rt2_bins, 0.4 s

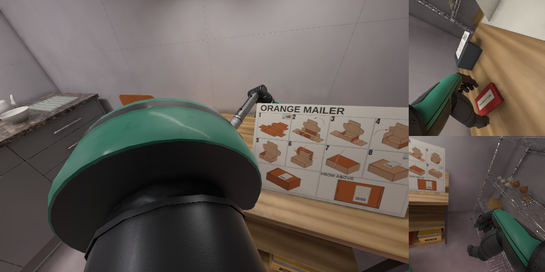R 442 -242 941, -5 36 -93, 92 37 9, 45, tips 15 17 124, 21 77 126, 4 77 125, -12 77 122, -27 80 109. L 541 646 823, 21 32 -92, -82 57 1, 74, tips 15 -2 124, 21 -91 126, 4 -92 125, -12 -92 122, -27 -93 108. Base. Head 76 36. Camera 81 85 1298, 11 78 -61, 96 -24 -13

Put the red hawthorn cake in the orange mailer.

0 128 128 128 128 128 128 136 128 128 128 128 128 128 128 128 128 128 128 128 128 128 128 129 128 111 126 129 128 58 128 128 128 128 128 128 128 128 128 128 128 128 128 128 128 128 128 128 128 128
